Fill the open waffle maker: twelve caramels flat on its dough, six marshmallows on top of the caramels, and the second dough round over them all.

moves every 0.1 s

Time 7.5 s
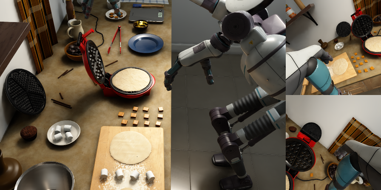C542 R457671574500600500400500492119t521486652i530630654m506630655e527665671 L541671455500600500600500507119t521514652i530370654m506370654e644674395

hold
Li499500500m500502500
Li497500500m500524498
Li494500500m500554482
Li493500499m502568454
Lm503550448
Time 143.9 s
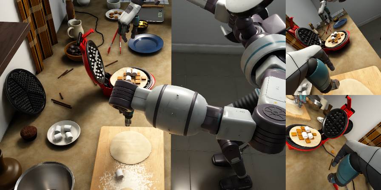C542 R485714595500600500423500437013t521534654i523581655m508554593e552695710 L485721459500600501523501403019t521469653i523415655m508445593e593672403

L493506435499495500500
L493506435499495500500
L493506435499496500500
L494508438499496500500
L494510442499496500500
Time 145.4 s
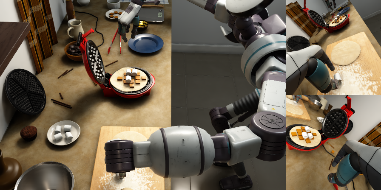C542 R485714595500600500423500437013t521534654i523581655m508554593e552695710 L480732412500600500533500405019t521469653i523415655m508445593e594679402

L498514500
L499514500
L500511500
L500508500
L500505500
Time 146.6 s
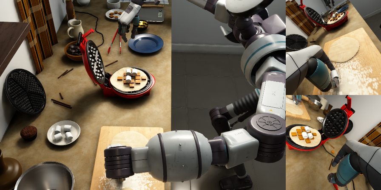C542 R485714595500600500423500437013t521534654i523581655m508554593e552695710 L480738411500600500532500405012t522465653i523419655m508445593e593681402

Li500501500
Lt500499500i500501500m500500498
Lt500499500
Li500501500
Li500502500
Lt500499500
L500499500
L500495500t500498500
L500489502
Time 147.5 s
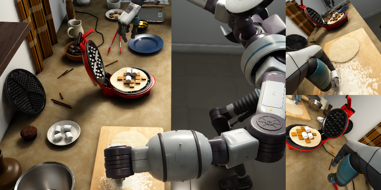C542 R485715595500600500423500437013t521534654i523581655m508554593e552695710 L480737411500600500532500405010t521464653i523421655m508445591e593681402

L500482508500501500500
L502478518i500502500
L504479534500502500500
L506483547500503499500e507498498
L506486557500504500500t500498500e504497499
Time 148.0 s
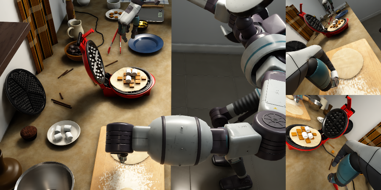C542 R485714595500600500423500437013t521534654i523581655m508554593e552695710 L481727427500600500528500404010t521464653i523422655m508445591e595678402

L506490561501504500500i500502499
L507491564501505500500
L507490565501505500500
L508491565501505500500
L508492564501505500500
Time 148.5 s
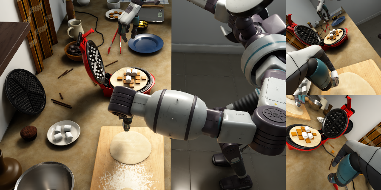C542 R485714595500600500423500437013t521534654i523581655m508554593e552695710 L485723460500600499520499402008t521463653i524423655m508445591e593674403

L507491564501505500500e485493508
L507491564501505500500
L507492565501506499500
L507491565501505500500
L507491565501505500500
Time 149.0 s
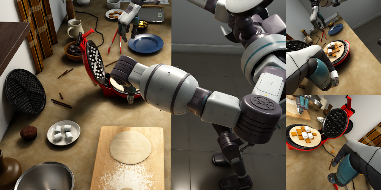C542 R485715595500600501423500437013t521534654i523581655m508554593e552695710 L489718493500600499511499401008t521463653i524423655m508445591e584668409

L507492564501505500500
L507493562501504500500
L506495559501503500500
L506498550501503500500
L505502540
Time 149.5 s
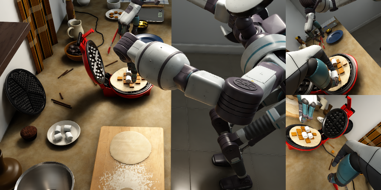C542 R485715595500600500423500437013t521534654i523581655m508554593e552695710 L492716522500600499504499400008t521463653i524423655m508445591e572659419

L503506526501501500500
L501509514e493505503
L501507505501501500500
L500503501
hold
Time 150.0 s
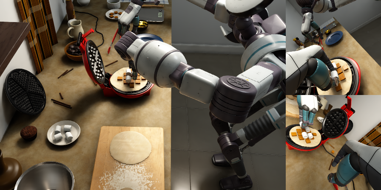C542 R485715595500600500423500437013t521534654i523581655m508554593e552695710 L493718528500600500503500400008t521463653i524423655m508445591e568660422

hold
L499506501500497500500
L498513501500495500500
L499516501500496501500
L500513500
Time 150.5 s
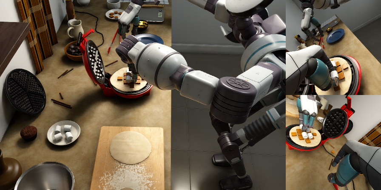C542 R485715595500600500423500437013t521534654i523581655m508554593e552695710 L493723529500600500508500400008t521463653i524423655m508445591e568661422

L500509500
L500506500500500500500i500501500
Lt500500499i500499500m500500501
L500501500t500503500i499496500
Lt500505500i499494500m500500502
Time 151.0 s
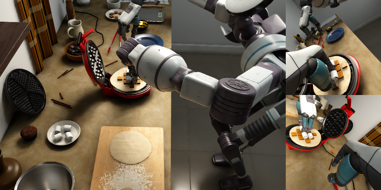C542 R485714595500600500423500437013t521534654i523581655m508554593e552695710 L493725528500600500508500400011t521464653i523421655m508445592e568661421

Li499494500
hold
Li500498500
hold
hold
L500495500
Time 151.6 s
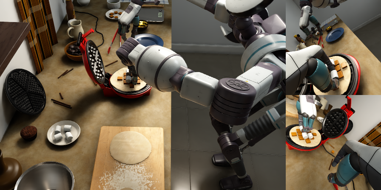C542 R485714595500600500423500437013t521534654i523581655m508554593e552695710 L493725528500600500508500400016t521468653i523416655m508445593e568662421

L500489499
L497480496500497500500
L493476489500493500500
L485481476500486500500
L477491463500479500500
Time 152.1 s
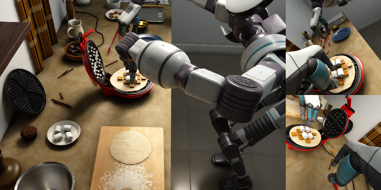C542 R485714595500600500423500437013t521534654i523581655m508554593e552695710 L488716522500600500522500403017t521468653i523416655m508445593e572658420

L473499455500474500500
L472503454500472500500
L472505455500469500500
L472505456500467501500
L471506457499465501500
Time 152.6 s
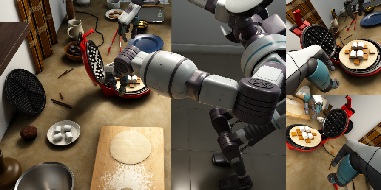C542 R485715595500600500423500437013t521534654i523581655m508554593e552695710 L474718499501600501569500428017t521468653i523416655m508445593e582655415

L470506457499464501500
L469507458499464501500e505482506
L468507459499464501500
L465508461499464501500
L463507463499464501500
